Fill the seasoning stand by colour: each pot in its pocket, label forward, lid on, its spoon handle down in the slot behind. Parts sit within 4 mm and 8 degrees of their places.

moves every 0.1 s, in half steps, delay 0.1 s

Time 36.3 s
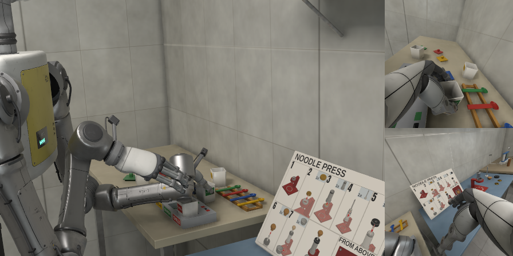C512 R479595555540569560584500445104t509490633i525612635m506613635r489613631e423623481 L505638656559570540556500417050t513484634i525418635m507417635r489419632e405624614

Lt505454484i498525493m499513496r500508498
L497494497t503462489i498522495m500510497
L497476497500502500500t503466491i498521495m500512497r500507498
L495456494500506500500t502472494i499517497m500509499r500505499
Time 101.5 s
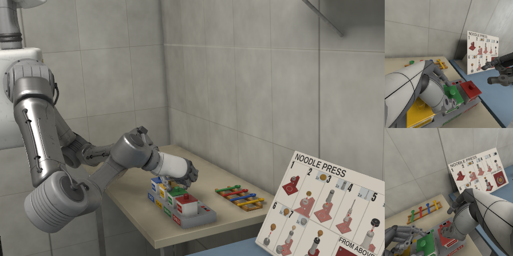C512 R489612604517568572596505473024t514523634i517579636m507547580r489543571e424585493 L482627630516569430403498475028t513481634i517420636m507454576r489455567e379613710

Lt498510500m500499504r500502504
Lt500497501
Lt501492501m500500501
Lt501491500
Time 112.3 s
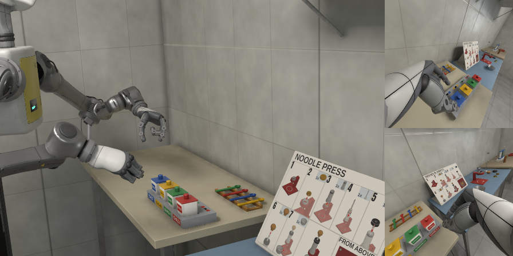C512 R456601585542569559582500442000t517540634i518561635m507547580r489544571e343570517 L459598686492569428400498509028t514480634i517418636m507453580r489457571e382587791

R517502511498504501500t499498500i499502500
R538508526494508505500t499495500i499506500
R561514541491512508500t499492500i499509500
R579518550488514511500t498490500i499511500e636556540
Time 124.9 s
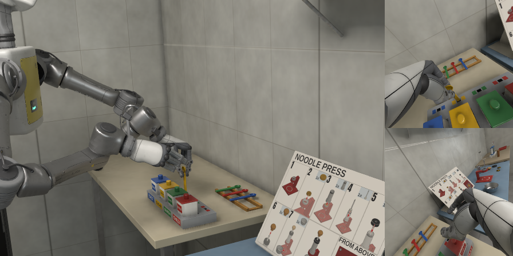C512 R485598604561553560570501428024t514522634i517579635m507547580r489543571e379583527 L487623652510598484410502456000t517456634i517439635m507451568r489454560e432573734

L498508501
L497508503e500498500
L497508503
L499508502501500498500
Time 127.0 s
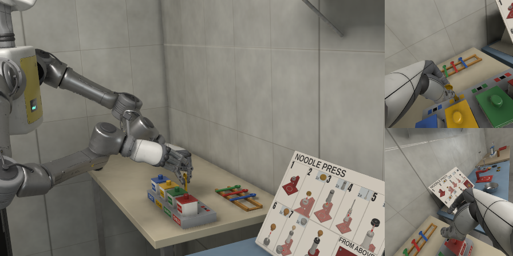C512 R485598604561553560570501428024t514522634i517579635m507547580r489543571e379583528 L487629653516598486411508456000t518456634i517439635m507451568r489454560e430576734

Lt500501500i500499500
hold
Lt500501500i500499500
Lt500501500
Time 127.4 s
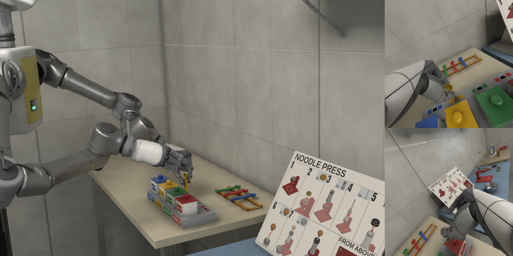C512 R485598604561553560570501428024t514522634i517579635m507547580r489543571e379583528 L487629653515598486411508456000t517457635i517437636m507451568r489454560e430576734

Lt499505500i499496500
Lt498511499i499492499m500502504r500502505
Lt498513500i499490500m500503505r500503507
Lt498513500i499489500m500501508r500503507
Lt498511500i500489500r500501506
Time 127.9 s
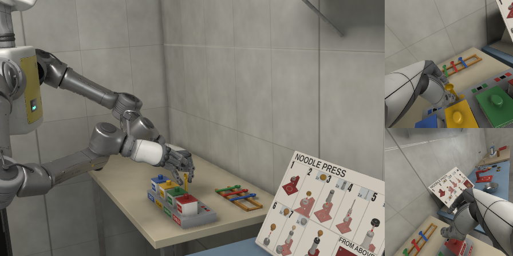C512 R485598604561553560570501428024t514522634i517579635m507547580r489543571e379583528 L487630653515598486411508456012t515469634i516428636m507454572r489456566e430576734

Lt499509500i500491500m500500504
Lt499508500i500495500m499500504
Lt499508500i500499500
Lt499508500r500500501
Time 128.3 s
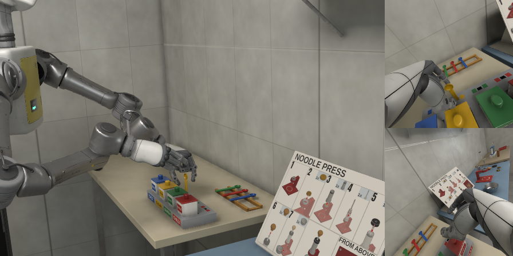C512 R485598604561553560570501428024t514522634i517579635m507547580r489543571e379583528 L487629653516598486411508456024t514476634i516418636m507454578r489457571e430576734

Lt499508500m500499501
Lt499509500
L498498501
L498496501t499509501
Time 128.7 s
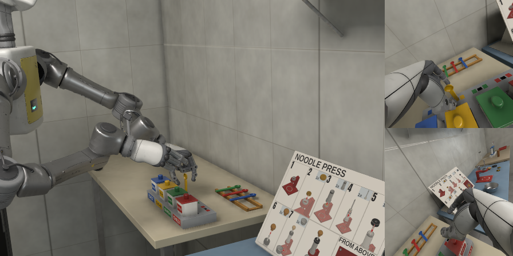C512 R485598604561553560570501428024t514522634i517579635m507547580r489543571e379583528 L488629653515598486411508455026t514477633i516418635m506453580r489457571e430576734

L497492503t499508501
L499486504t499507501
L499476504
R504500507498502501500 L501464502
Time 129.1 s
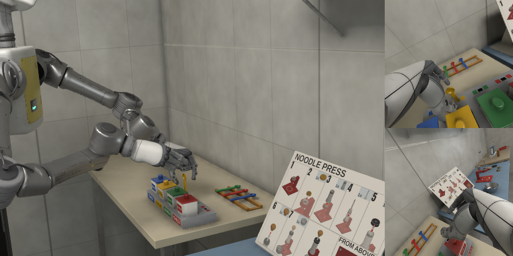C512 R485598604561553560570501428024t514522634i517579635m507547580r489543571e379583528 L488627653515598486411508456033t513485634i516418635m506453580r489457571e431575734

R517508520494504507500 L501454502t500498500
R535516537490508514500 L500452506t501495500e513474506
R553528553486512521500 L495456515t501495500
R564534565481514523500e617520585 L488458534t501496500
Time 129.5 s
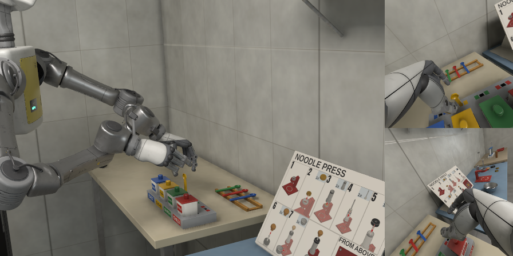C512 R489600607560558555567501426024t514522634i517579635m507547580r489543571e387585532 L488619653516598486411508456032t513484634i516418635m506453580r489457571e432572735

R569538570480514525500e620512596 L478452560
R567538570479514527500 L470450579
R567538570479514527500 L466448588
R567540568479516527500 L467450590e481474584
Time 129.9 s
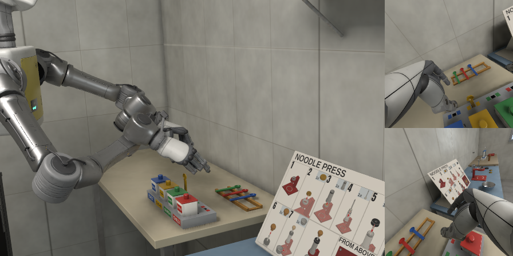C512 R505611622551577538558502419024t514522634i517579635m507547580r489544571e416589558 L484608667516598485411508456029t513480634i516418635m506453580r489457571e430567751

R568546566481516528500 L467452590501500502500e479470586
R570548567482514526500 L466452592e472470588
R569550564482514526500 L466456594e464472587
R562552560484514525500 L466462592e458472586
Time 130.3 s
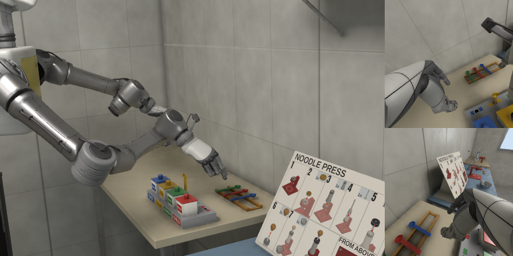C512 R520622636537590522549501413024t514522634i517579635m507547580r489544571e432585585 L477598686516598486411508456029t513480634i516418635m506453580r489457571e424561770

R552556549487512521500 L467478584e454478578
R536554534492510514500 L475498564
R517542513 L486516533
R504530499 L493522508
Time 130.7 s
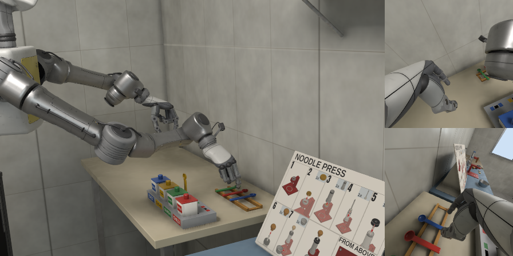C512 R530634646525596511541500409024t514522634i517579635m507547580r489544571e438580607 L472595702515598485411507456029t513480634i516418635m506453580r489457571e415559783

hold
R497504495500500500500
hold
hold
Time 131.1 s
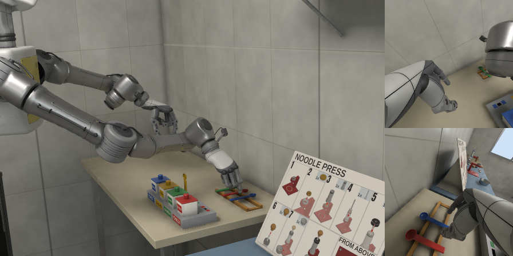C512 R530637645525596511541500409024t514522634i517579635m507547580r489544571e438581607 L471598702515598486411507456029t513480634i516418635m506453580r489457571e415560783

hold
hold
R497498495 L499500496
hold
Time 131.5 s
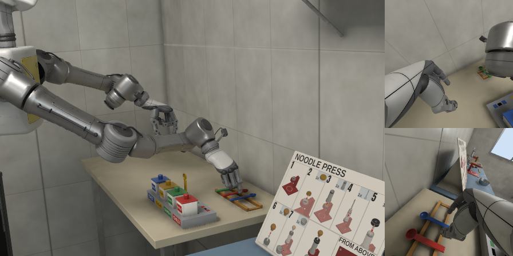C512 R530637645525596511541500409024t514522634i517579635m507547580r489544571e437581607 L471598703515598486411507456029t513480634i516418635m506453580r489457571e415560783

L499498496
hold
hold
R504510501t501502500i500499500
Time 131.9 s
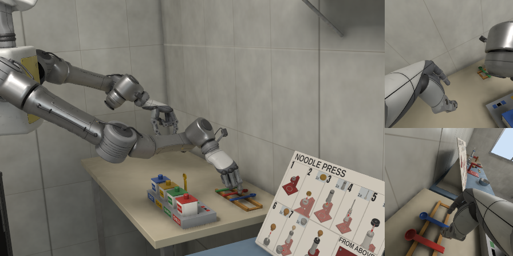C512 R530637645525596511541500409024t514522634i517579635m507547580r489544571e437581607 L472598702515598486411507456029t513480634i516418635m506453580r489457571e415560782

R512522503t501506500i500495500
R513530506
R509530505t501505500i500495500
R504526501t501505500i500495500
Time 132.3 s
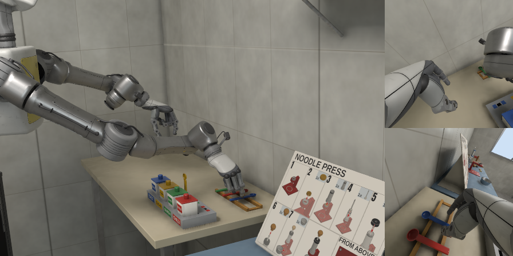C512 R533642646525596511541500409017t515528634i517575636m507547580r489544571e437581614 L472598702515598486411507456029t513480634i516418635m506453580r489457571e415560782

R501520498i500495500 L496498499
Rt501504500i500495500
Rt501504500i500495500
R496498499t501504500i500495500
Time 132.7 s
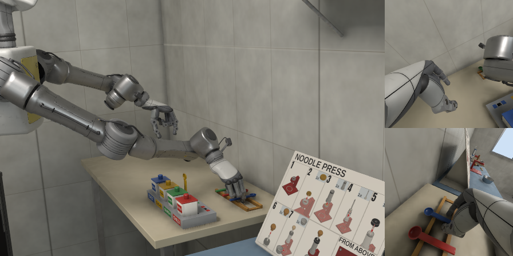C512 R534646646525596511541500409010t516532634i517569636m507547580r489544571e437581616 L471598702515598486411507456029t513480634i516418635m506453580r489457571e415560783

Rt501504500i500494500
Rt501504500i500494500
Rt500504500
Rt500503499i500496499
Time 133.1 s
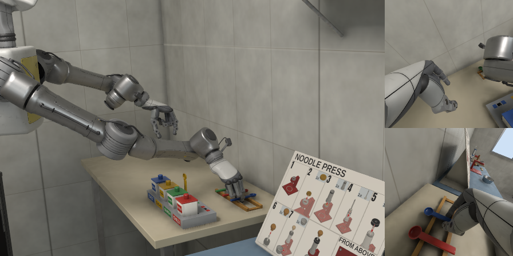C512 R534646647525596511541500409003t516537634i517564636m507547580r489544571e437581616 L471598702515598486411507456029t513480634i516418635m506453580r489457571e415560783

Rt501508497i502491496m500500497r500500498
Rt501513495i502486494r500500497
Rt501514495i502487495m500500496r500500497
Rt501514496m500500497r500500497
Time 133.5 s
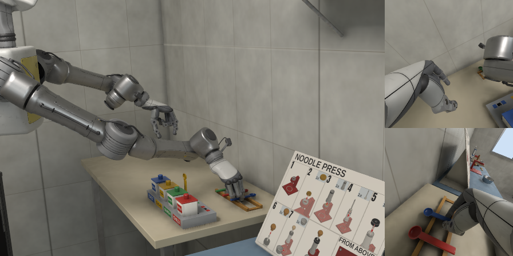C512 R534646647525596511541500409000t516538634i517561635m507547578r489544569e437581616 L471598702515598486411507456029t513480634i516418635m506453580r489457571e415560783

Rt501513496m500500497r500500497
Rt501513496m500500497r500500497
R496494499t501513496m500500497r500500497 L501498496t500499500i500502500
R494478498501498498500t501513496m500500497r500501497 L510496488496498505500t501495500i500505500
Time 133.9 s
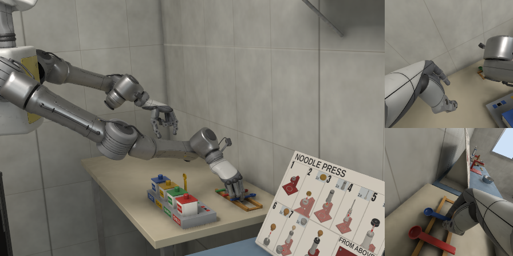C512 R534646647525596511541500409000t517538634i517561635m507547574r489544565e437581616 L471598702515598486411507456029t513480634i516418635m506453580r489457571e415560782

R490460497504496495500t501513496m500500497r500501497e507498462 L523492480492496512500i500505500
R473446498510494488500t501513496m500500497e498510429 L541488468489492522500t501495500i500505500
R456440500514490481500t501513496m500500497r500501498 L552488459486490527500t500499500i500502500
R446446501518486476500t501513496m500500497 L557486454483488528500t500495499i500505499m500500499r500500499
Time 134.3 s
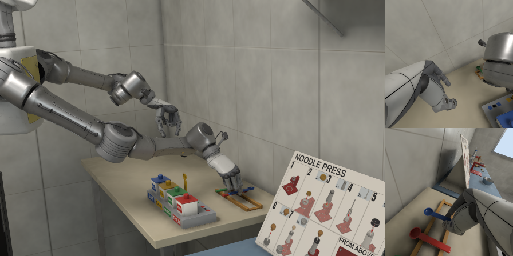C512 R531639647529595515543501410000t517538634i517561635m507548571r489545562e437582606 L477597699506598481412497453022t514476634i517423636m506453580r489457571e419559778

R439452503518486474500t501513496m500501498r500501499 L559486455481488530500t500499500i499502500m501500500r500499500
R439456503518486474500t501513496m500501498r500501499 L561488456481488530500t500498500i500502500m500500501
R438458505521484473500t501513496e458526425 L561490457481488530500t500495499i500505499m500500499r500500499e540484437
R438458505521484473500t501513496e456524429 L561494457479486527500t500499500i500501500m499500500r500501500e538482434
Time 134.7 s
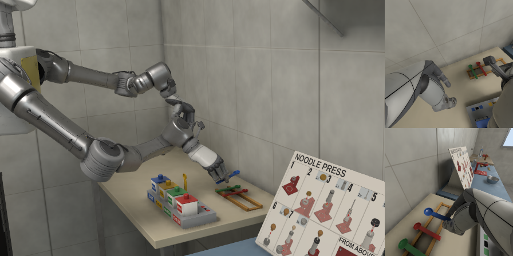C512 R518626648545584532554503416000t517538634i517561635m507549568r489546560e426591583 L490594687484593466422467447017t515473634i516426635m507453580r489456571e430555763

R438458505521484473500t501513496e456522439 L559496457479486527500
R440458505519484472500t501513496e454522445 L559498457479488527500m500500501r500500501
R439460507519484472500t501513496e453520448 L561500457479488527500
R446464507518486474500t501513496e455518455 L559504457477486527500
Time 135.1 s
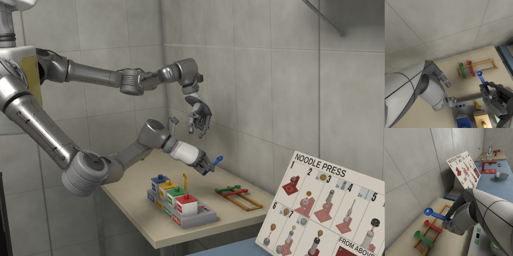C512 R506617650556568548563502423000t517539634i517561635m507549567r489546560e416596570 L503594677468581450437443448016t515472634i516426635m507453580r489457571e437552747

R454468507517488478500t501513496e460514465 L549512454478486525500
R475476514513490485500t501513496e480508484 L517532451485490516500
R494486519507494492500t501513496e498502501 L488548449493494508500
R502492515t501513496 L476544462497496503500
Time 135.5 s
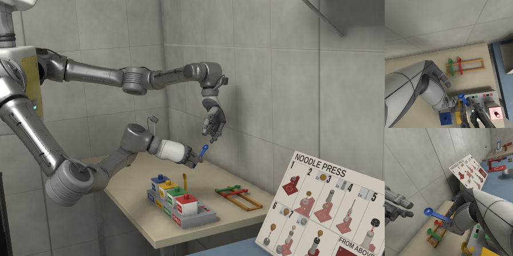C512 R499611652560554559570501428000t517539634i517561635m507549567r489546560e411598566 L510598665460567437452426453016t515472634i516426635m507453580r489457572e440552732

R500496508501498498500t501513496 L477530479
Rt501513496 L483514493
Rt501513496
Rt501513496 L498498501
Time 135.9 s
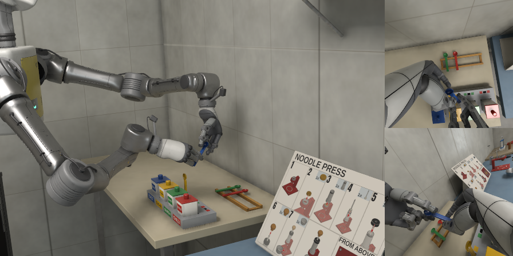C512 R500610653560553560570500429000t517539634i517561635m507549567r489546560e411598566 L506603661460566436453425453016t515472634i516426635m507453580r489457572e439556732

Rt501513496
Rt501513496
Rt501513496
Rt501513496 L497496503
R499498504t501513496 L496496505
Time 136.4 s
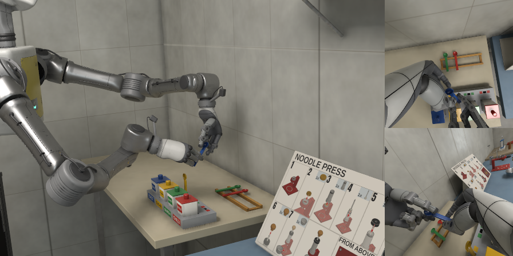C512 R500610653560553560570500429000t517539634i517561635m507549567r489546560e411598566 L507604661460566436453426453016t515472634i516426635m507453580r489457572e439556732

Rt501513496 L494498505
Rt501513496
Rt501513496
Rt501513496
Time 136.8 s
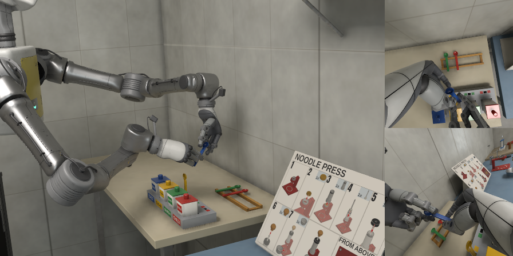C512 R500610654560553560570500429000t517539634i517562635m507549567r489546560e411598566 L506603661460566436453426453016t515472634i516426635m507453580r489457572e439556733

Rt501513496 L496496499498500499500t501496500i500503500
Rt501513496 L492496498494500498500t501495500i500505500
Rt501513496 L490498497492500500500t501495500i500505500
Rt501513496 Lt501496500i500505500
Rt501513496 L494498498496500499500t500496500i500505500
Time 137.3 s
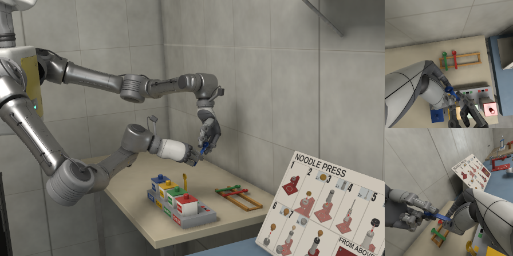C512 R500610654560553560570500429000t517539634i517562635m507549567r489546560e411598566 L506603661460563434453424456009t516467634i517431636m507453580r489457572e438557734

Rt501513496 L496498499t500496500i500505500
Rt501513496 Lt501496500i501506500
Rt501513496 Lt501496500i501506500
Rt501513496 Lt501496500i501506500
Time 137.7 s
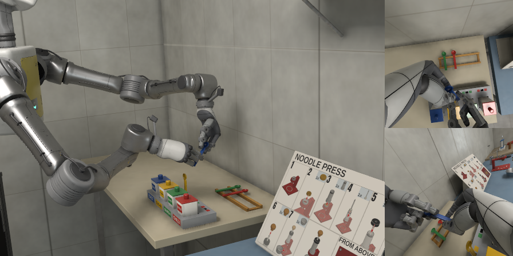C512 R500610654560553560570500429000t517539634i517562635m507549567r489546560e411598566 L505603660461563433452424456001t516462634i517437636m507453580r489457572e438558735

Rt501513496 Lt501496500i501506500
Rt501513496 Lt501496500i500503500
Rt501513496 Lt500496499i500506498r500500499
Rt501513496 Lt501491496i502511495m500500497r500500497
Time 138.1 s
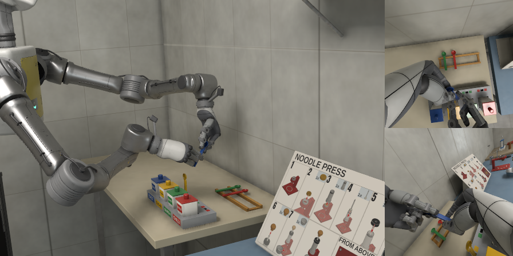C512 R500610654560553560570500429000t517539634i517562635m507549567r489546560e411598566 L506603660461563433452424456000t517460635i518441636m507453580r489457572e438558735

Rt501513496 Lt502485494i503514494
Rt501513495 Lt501484494i502512494m500500496r500500497
R498498501t501513495 L496498501t501485495i502515494m500500497r500500497
Rt501513496 Lt501486495m500500497r500500497
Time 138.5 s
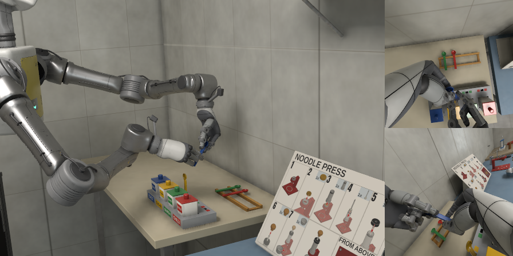C512 R500610654560553560570500429000t517539634i517562635m507549567r489546560e411598566 L505603660461563433452424456000t517459634i518442636m507453576r489457567e438558735

Rt501513496 Lt501486496m500500497r500500497
Rt501513496 Lt501486495m500500497r500499497
Rt501513496i502488496 Lt501486495m500500497r500499497
Rt501510497i502491497 Lt501486495m500500497r500499497
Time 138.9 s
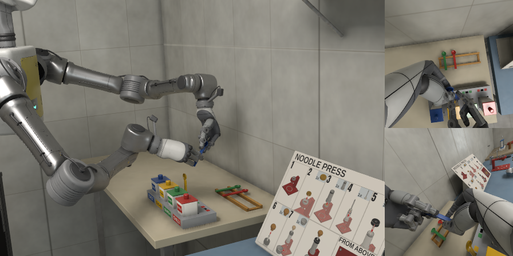C512 R500610654560553560570500429000t517539634i517562635m507549567r489546560e411598566 L505603660461563433452424456000t517459634i518442636m507453572r489456564e438558735

Rt500503499i500497499 Lt501487496i503515495m500500497
R496498499t500499500i499500500 Lt501488496i503514495m500499497r500499498
Ri500501500 Lt501488496i502514495
R494500498t500499500i500501500 L498496501t501488496r500498499
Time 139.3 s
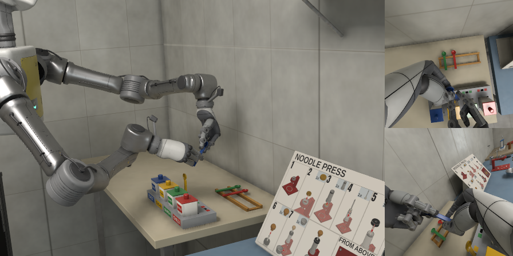C512 R499610653560553560570500429003t516537634i517563635m507549567r489546560e411598566 L505603660461563433452424456000t517459634i519442636m507452568r489455561e438558735

R483502487 L501490511503502497500t501488496i501513495m500499499
R471502473t499497500i499503500 L501486519507504492500
R464490454t499493500i499507500m500499503r500499503e474494455 L484496518513506483500
R464472437t498490500i499510500m500499505r500498506e474480438 L466510515520510475500t501488496
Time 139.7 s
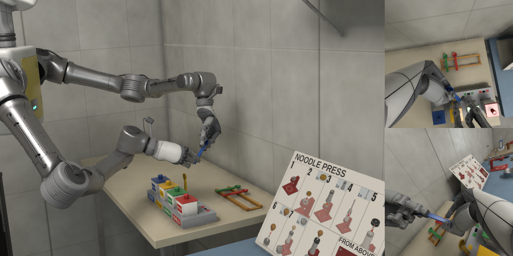C512 R495610647560554559570500429008t516534634i517566635m507548568r489546561e407598560 L505602663463569438446430454000t517459634i518442636m507451568r489453560e438558738

R469456428t498489500i499512500m500499509r500497507e474468432 L457518510523512471500t501489496
R475446424i500509500r500498507e475460430 L455520510523512471500t501489496
R480448427m500501504e476456432 L455522510523510471500t501489496
R483460439m500500502r500500503e477460443 L455524510521510471500t501488496
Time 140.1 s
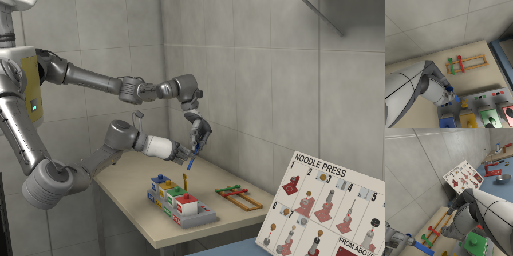C512 R489600631560553560570500429024t514523634i516578635m507547577r489543569e401590544 L497607666476585454429452448000t517459634i518442636m507451568r489453560e434562746

R489488461m500500502e481478467 L457524512523512471500t501488497
R494512484m500499503e486498490 L457524512523512471500t501488497
R497514497r500500501e494506500 L457524512523512471500t501488496
Re501502502 L455524510523512473500t501488496
